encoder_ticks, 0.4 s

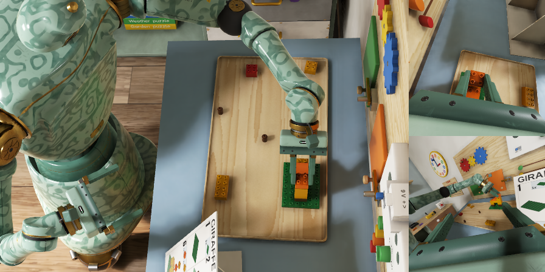R joints 18 31 20 142 -106 77 -38, 443 -178 978, 48 88 -7, 86 -48 -17, 110. L joints 99 25 -83 56 -91 65 -59, 743 105 830, 29 -57 -77, -90 -44 -1, 30. Torso joints 165. Base. Camera 1046 -554 2356, -33 37 -87, 84 53 -10
2250,2395,2273,3665,841,2930,1613,110,3177,2330,1098,2683,1013,2792,1376,30,165,0,0,2048

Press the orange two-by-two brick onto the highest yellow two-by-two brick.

2251,2395,2272,3663,841,2929,1613,110,3168,2326,1099,2675,1015,2785,1370,0,165,0,0,2048
